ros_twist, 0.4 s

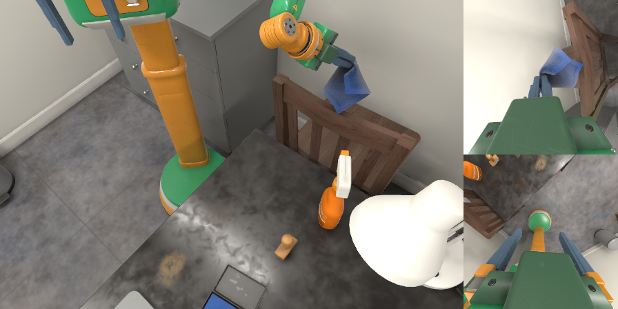R 330 10 1255, 0 0 -100, 0 -100 0, 80. L 267 501 1072, -26 75 -61, 37 -51 -78, 4. Camera 825 238 1576, -56 -3 -83, 8 99 -8

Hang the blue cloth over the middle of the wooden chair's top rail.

right_twist: {linear: {x: 0.000, y: 0.000, z: 0.000}, angular: {x: 0.00, y: 0.00, z: 0.00}}
right_gripper: {position: 0.080}
left_twist: {linear: {x: -0.052, y: 0.073, z: -0.105}, angular: {x: 0.11, y: 0.09, z: 0.00}}
left_gripper: {position: 0.000}
